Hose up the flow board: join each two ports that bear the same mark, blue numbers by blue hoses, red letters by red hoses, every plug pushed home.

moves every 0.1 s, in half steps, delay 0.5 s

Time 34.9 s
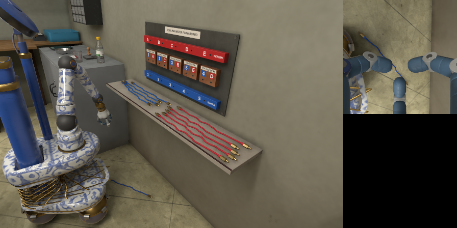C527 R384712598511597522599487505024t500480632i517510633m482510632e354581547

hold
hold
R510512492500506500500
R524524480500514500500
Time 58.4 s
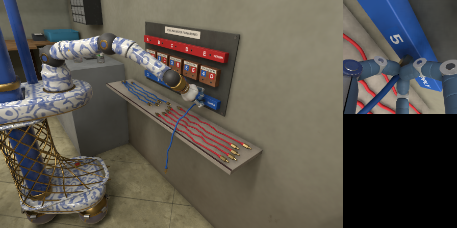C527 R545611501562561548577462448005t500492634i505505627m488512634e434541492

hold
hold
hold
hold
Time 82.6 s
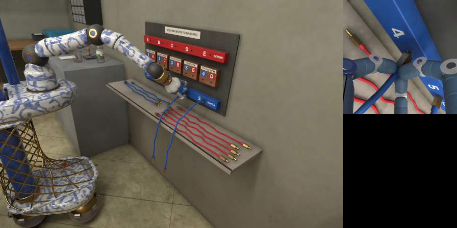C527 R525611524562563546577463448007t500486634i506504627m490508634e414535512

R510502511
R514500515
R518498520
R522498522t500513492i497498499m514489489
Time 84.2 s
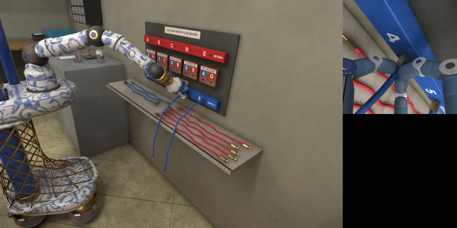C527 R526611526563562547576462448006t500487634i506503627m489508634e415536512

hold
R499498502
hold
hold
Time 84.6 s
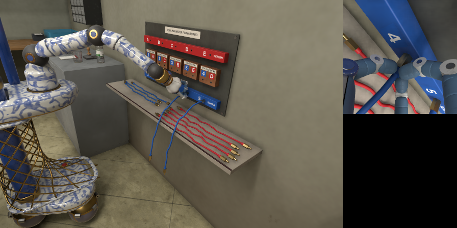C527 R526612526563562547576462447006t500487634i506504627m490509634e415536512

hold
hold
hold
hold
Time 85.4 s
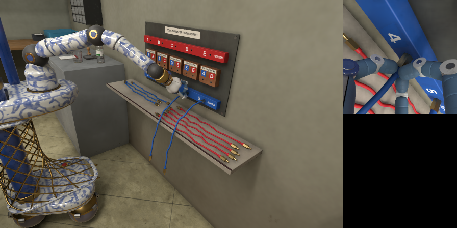C527 R526612526563562547576462447006t500488635i506504627m490509635e415536512

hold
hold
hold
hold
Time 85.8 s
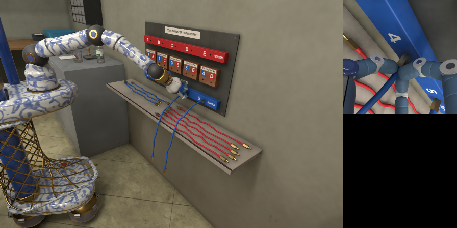C527 R526612526563562547576462447006t500488635i506504627m490509635e415536512

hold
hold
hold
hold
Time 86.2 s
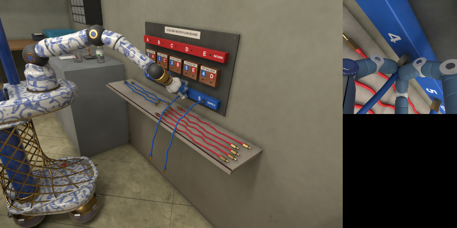C527 R526612526563562547576462447006t500488635i506504627m490509635e415536512

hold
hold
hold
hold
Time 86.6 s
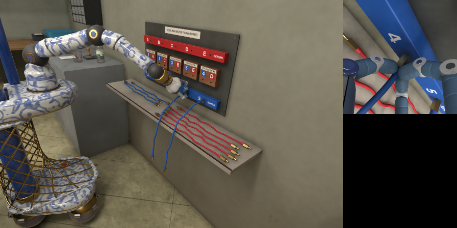C527 R526612526563562547576462447006t500488635i506504627m490509635e415536512

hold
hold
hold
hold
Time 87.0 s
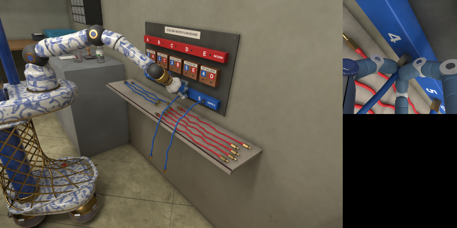C527 R526612526563562547576462447006t500488635i506504627m490509635e415536512

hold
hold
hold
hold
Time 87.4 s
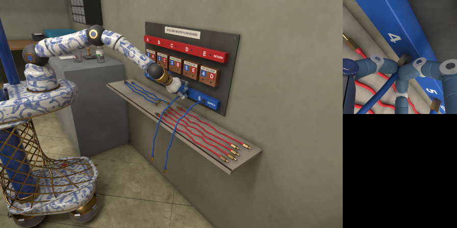C527 R526612526563562547576462447006t500488635i506504627m490509635e415536512

Ri496497498
R500500500502500501500t500511492i498498500m513489489
Rt500503495i504501502m505494493
R498498499t500495498i510505505m496499497
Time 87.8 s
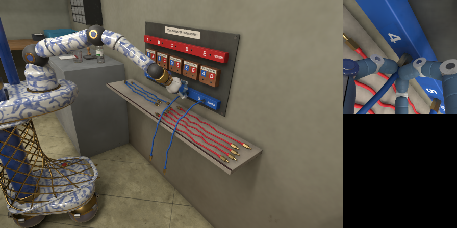C527 R526612526563562547576462447006t500488635i506504627m490509635e415536512

R497496498t500492499i512506506m493501498
R490482494t500492499m492501499
R480470491497496501500t500496500i505503502m493501500
R455462490492488502500m498501500e475444495
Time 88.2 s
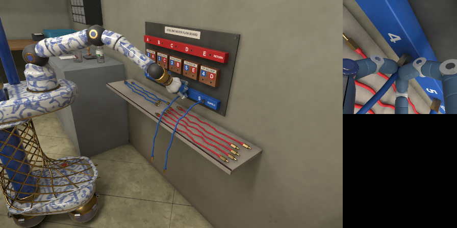C527 R526612526563562547576463447006t500488635i506504627m490509635e415536512

R430458489486482504500
R413454491484476504500m501500500
R408458499481474505500
R407470520483474506500
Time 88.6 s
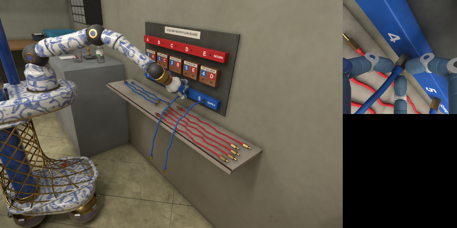C527 R525610525563562547576463447021t500481633i516509632m484510632e414534512

R410482542484474507500
R419494564487476506500
R428502576490478506500
R434506582493480505500
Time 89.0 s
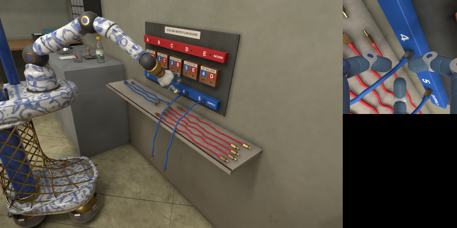C527 R509600523555568549584459463025t500480633i518510633m482510632e404515512

R435508583493480505500
R435508583494480503500e471476522
R434508584494482503500
R434508582494482503500
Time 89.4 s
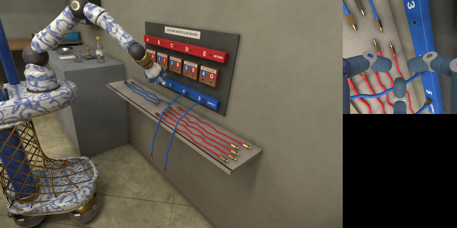C527 R492597531545574550589459481025t500480633i518510633m482510632e397506517

R434508584493480505500
R435508583493480505500
R436508581494482503500
R435506583494482503500
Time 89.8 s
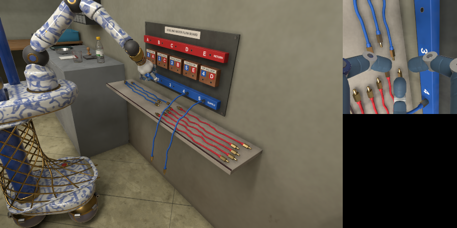C527 R477598550536578552591460497025t500480633i518510633m482510632e389500524

R435506583495482504500
R435508583494482503500
R435508583494480503500
R437508584494480503500e481502528
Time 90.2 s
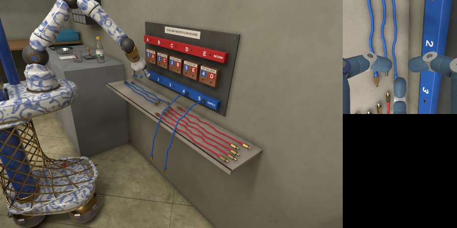C527 R460600570526582552592462514025t500480633i518510633m482510632e381495532

R438508582494482503500
R440512583494480503500
R443520582494476503500
R451528580495474504500
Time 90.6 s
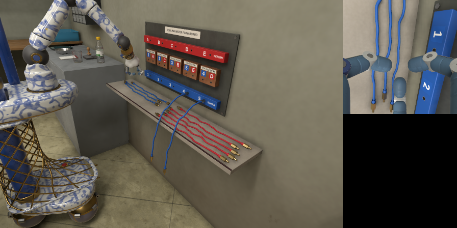C527 R447602586518584551590465526025t500480633i518510633m482510632e377494537

R456536576495474504500
R461542574497472505500
R467548571497468505500
R473552565497468505500e530556543
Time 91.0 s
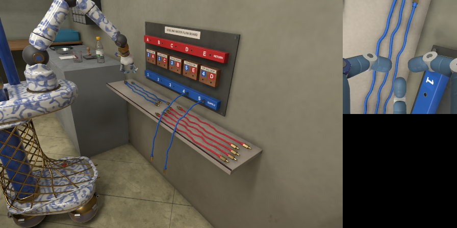C527 R433604604509587548585469541025t500480633i518510633m482510632e373496545

R478550557497472505500
R487540541500478504500
R493528528501484503500
R497512512
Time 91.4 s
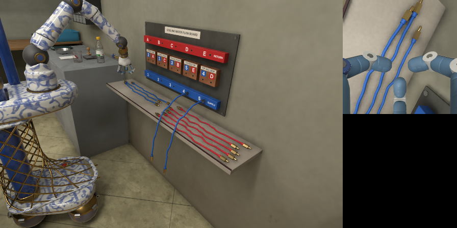C527 R422612621496589545576473559025t500480633i518510633m482510632e374503556

hold
hold
R500500500500500500500
hold
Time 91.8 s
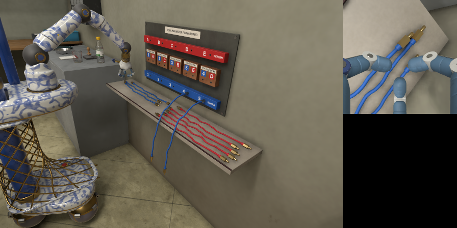C527 R417624634483590540562478576025t500480633i518510633m482510632e380517566

R499502502
R495512509497496498500
R490526517493492496500
R486538524491490495500
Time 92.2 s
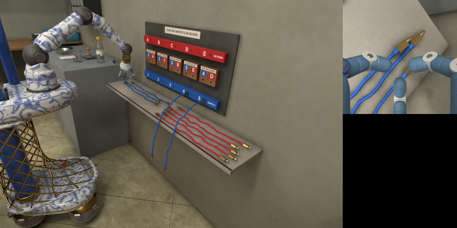C527 R416624635482590540560478577025t500480633i518510633m482510632e380517566

R485546526491490495500
R487544522493492496500
R490536513495496497500
R490524501498498499500
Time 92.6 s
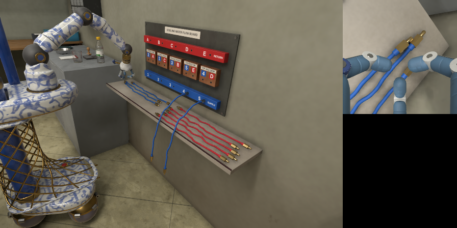C527 R416626635482590539559478578025t500480633i518510633m482510632e380519567

R487512495502496501500
R484506488503496502500
R479502485503496502500
R478502487503496502500
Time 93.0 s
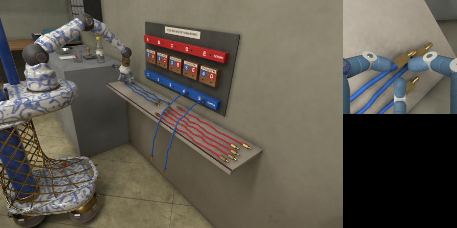C527 R413636641482593532552482583025t500480633i518510633m482510632e378528575

R478502487503496502500e508486486
R481502489505494503500m499499502
R486502492506494506500
R499506495509492508500
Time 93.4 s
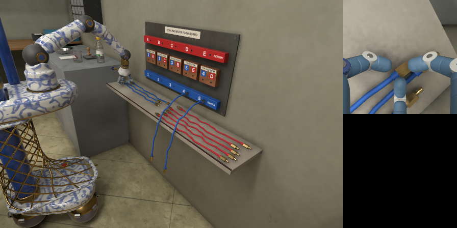C527 R410639639481593532551482584024t500480633i518510633m483511632e378528575

R506510497513492510500m497499503
R508514498511492509500
R504516500508494507500m494499504
R502514501504498505500m492500506
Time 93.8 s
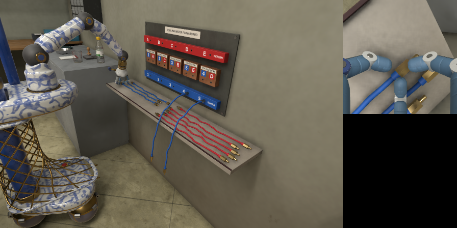C527 R405639637479591534548479585024t500480633i518510633m484511631e379524572

Rm489501507
Rm487501508
Rm486501509
Rt500503500i497499500m492499507
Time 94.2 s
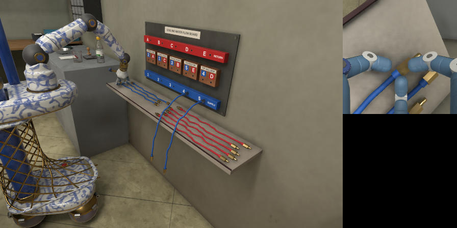C527 R406639636471587540544475586021t500480633i518510633m489509629e386527568

R503512502499498502500t500506500i496498500m498498505
R507512504499496502500i496497500
R504512505499496502500t500505500i496497500m498498505
R501514503t500505500i495498500m498498505
R500514500t500505500i495498500
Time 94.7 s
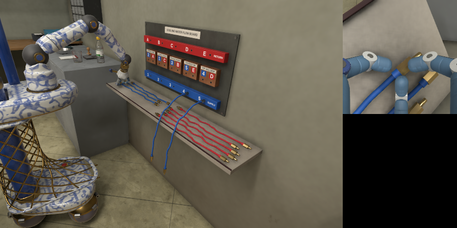C527 R406640636470586542544474586020t500480633i517510633m489509628e387527568

Rt500500499i499501500m498498505
Rm498497505
hold
Ri499500500m497496505
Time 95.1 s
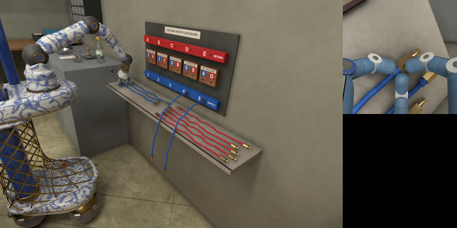C527 R407640637469586541542474587010t500486633i515508633m494507627e387529568

Rm498496505
Rt500498500m488504505
R495506501497498498500t500494499i502502500m481507505
R494500503493496496500t500493499m478508505
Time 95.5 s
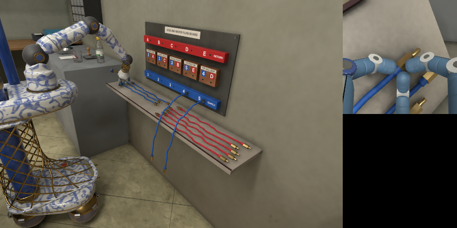C527 R408640637469586541542474587010t500486633i515508632m497507628e387530568

R494500503493494496500t500496500i503502501m479506506
R495500501495494497500m493500502
R495504497500496500500t500501500m502497500
R491508492503496502500t500501500m505496499
R492512490504496505500m505497499
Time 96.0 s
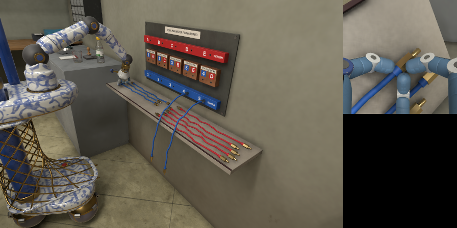C527 R407640637469587538541475588022t500481632i516509632m485511631e386529570

R495514493504496505500i500498501m504498500
R498514496t500501500i498497499m502498499
Rt500501500i496496498m503498498
hold
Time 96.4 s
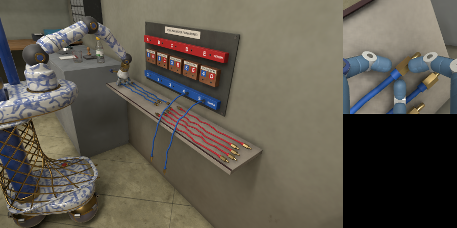C527 R405641637468587537537476590026t500480632i517512632m481511633e385529570

hold
R500512500500502500500t500498502i502501502m498501501
R503514499500510500500t500503502
R503516499501516498500
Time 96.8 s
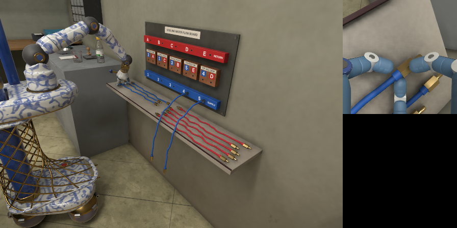C527 R405641636466586538536475590022t500483631i518511631m484510632e387530569

R503518502t500504501i502502502
R501520503502504501500t500504501
Ri501502502
R500520504t500503501i501501502
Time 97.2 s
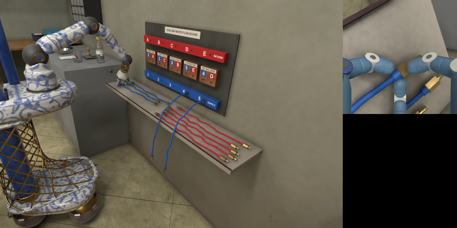C527 R405641636467586538539475589021t500484631i518510630m484510631e387529569

Rt500503501i501501502
Rt500499500i499500501m499498501
Rt500501498i496498499m502496499
hold
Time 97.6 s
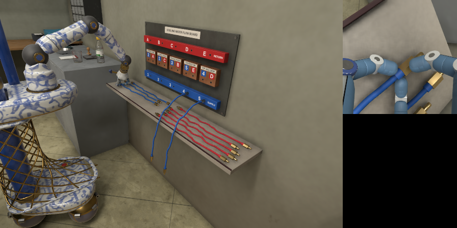C527 R405641635469586540543475587019t500489632i520511631m485512631e387529569

R500516504
R501504503t500501500
R499486502e504490489
R500454496507498504500i498499501
R505424487509498508500t500502499i498499500m503497499
R507406483511498509500t500503498m504497498
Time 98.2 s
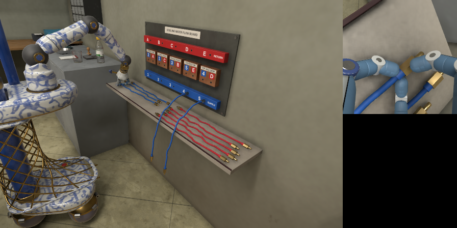C527 R405641635469586540543475587018t500490630i520511630m486511631e386529569

R506398482513498510500t500504498i497498499
R506394482514498513500m505497497
R506394482514496513500t500506497i496498498m506496496e499454455
R507396481513496510500t500507496i496498498m507495495e497458454
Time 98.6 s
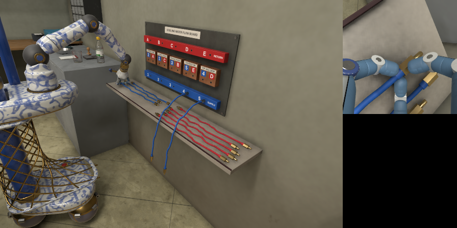C527 R406635635467584543543473586016t500490631i517510630m485510631e387523564

R508396479513498510500i496497498m508494495e492462458
R508396479510498511500t500507496i495497498m508493495e489466463
R508398479508496510500e488468465
R507398476509496508500t500508495
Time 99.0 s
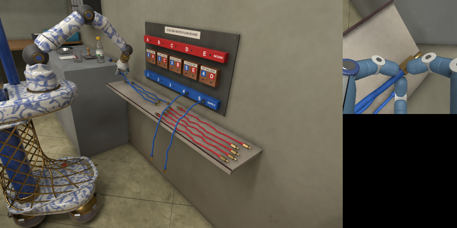C527 R407612631461577550544469584014t500490632i515509630m486510631e385511554

R509398477509496508500m509492494
R507398476508496507500
R510398476506496506500
R509398473506498506500
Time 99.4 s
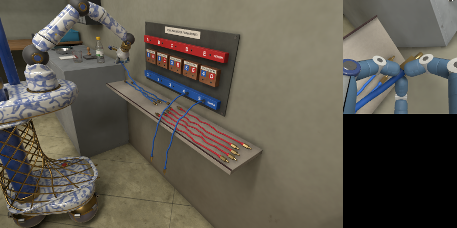C527 R408592628455571555545465582011t500491632i512507628m487510631e383504547

R510398471504498505500
R510398471504496505500
R510400471504496505500
R510402467t500508494i499499501m510492493
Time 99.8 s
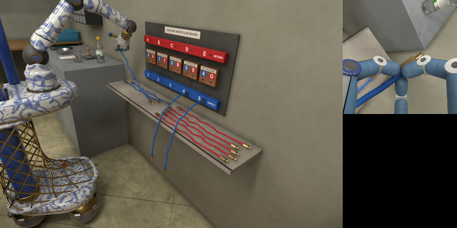C527 R410569623451565558545462581009t500492633i510506627m487510632e380498541

R509404457503498502500
R509420438503500502500
R510442420501504503500
R507466405499510502500
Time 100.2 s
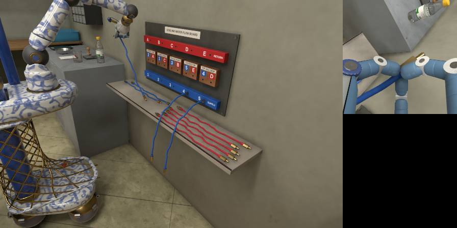C527 R412543616447561559545460580007t500492633i509505626m487510632e377494535

R507488397498512499500
R506506395497512498500
R511518395495514497500
R523534402495518497500
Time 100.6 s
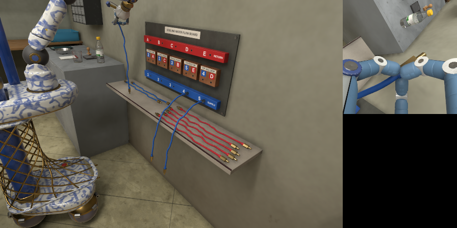C527 R415524604447559561545459579006t500492633i508505626m487511632e374490529

R534548414494522499500
R547564432494524499500e504500477
R555572446494526499500
R559576455494528499500
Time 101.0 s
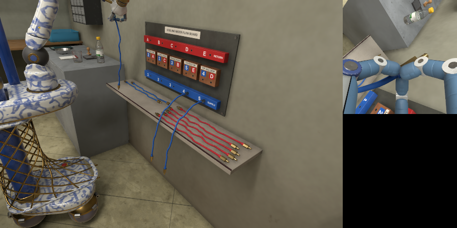C527 R416522585452560564552460576007t500492633i508504626m487511633e368486522

R560578461495528497500
R559578463495528497500
R559578463494528499500
R561578464494530499500t500509494i500500502m510491493
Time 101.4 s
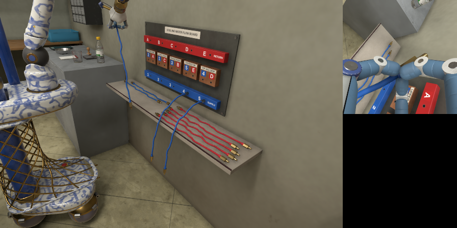C527 R426534565466562570564462566006t500492633i508504626m487511633e367485515

R560578465495530497500
R559576470495530497500
R562572474494532499500
R563570479496534500500
